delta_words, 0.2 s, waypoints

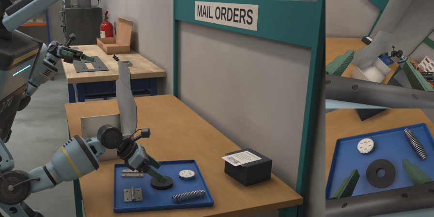R -15 568 1112, 74 66 14, 20 -1 -98, 96. L -377 290 1723, 72 7 -69, -64 -32 -70, 110. Base. Camera 1421, 0 30 95, 100 1 0

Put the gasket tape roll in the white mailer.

R right 2 down 4 away 3 tipaway 0 L right 0
